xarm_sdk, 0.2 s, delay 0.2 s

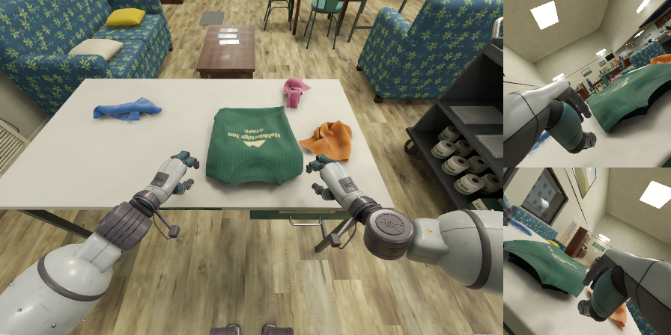R 526 -199 885, 56 17 -81, 78 22 59, 34, tips 21 31 153, 30 85 154, 6 85 154. L 550 197 875, 57 -17 -81, -78 21 -59, 34, tips 21 -31 153, 30 -85 154, 6 -85 155. Base. Head 0 55. Camera 193 0 1420, 57 0 -82, 0 -100 0
right.set_servo_cartesian([526.3, -198.7, 885.2, 144.0, -0.6, 106.4])
right.set_gripper_position(242)
right.move_thumb(21.4, 30.8, 152.9)
right.move_index(29.5, 84.9, 154.5)
right.move_middle(5.9, 85.3, 154.4)
left.set_servo_cartesian([549.6, 196.6, 874.7, -143.8, -0.7, -105.8])
left.set_gripper_position(242)
left.move_thumb(21.2, -30.9, 153.2)
left.move_index(29.7, -85.3, 154.4)
left.move_middle(5.6, -85.1, 154.7)
base.move(0.0, 0.0, 0.0)
head.move(0.0, 55.0)

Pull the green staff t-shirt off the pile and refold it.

right.set_servo_cartesian([514.0, -178.4, 871.9, 138.2, -0.7, 104.9])
right.set_gripper_position(243)
right.move_thumb(21.6, 31.2, 152.9)
right.move_index(29.5, 84.6, 154.5)
right.move_middle(5.9, 84.9, 154.4)
left.set_servo_cartesian([526.9, 169.2, 862.8, -138.0, -0.2, -105.0])
left.set_gripper_position(243)
left.move_thumb(21.3, -30.6, 153.2)
head.move(0.0, 54.9)
